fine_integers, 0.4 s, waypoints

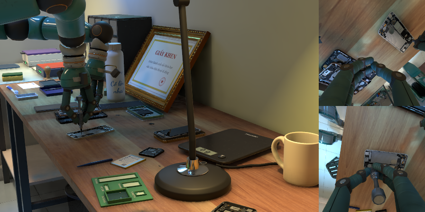R 493 -79 58, 1 0 -100, 93 36 1, 4, tips 0 -10 145, 12 9 146, -12 13 145. L 562 49 56, -29 -12 -95, -70 -65 29, 0, tips 0 6 145, 12 -4 146, -12 -3 146. Base. Camera 172 -1256 391, 43 87 -25, 90 -45 -2
49341,-7918,5822,17756,25832,32,363,0,-963,14517,1151,905,14597,-1152,1315,14548,56249,4856,5631,26503,-11751,-3186,0,0,567,14510,1152,-394,14625,-1151,-316,14631,0,0,0

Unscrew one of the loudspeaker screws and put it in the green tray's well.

49358,-7900,5431,17757,25830,36,0,0,470,13891,1151,378,14386,-1152,-405,13822,56215,4861,5605,26502,-11750,-3187,0,0,388,14444,1151,-241,14542,-1151,-162,14586,22,0,0
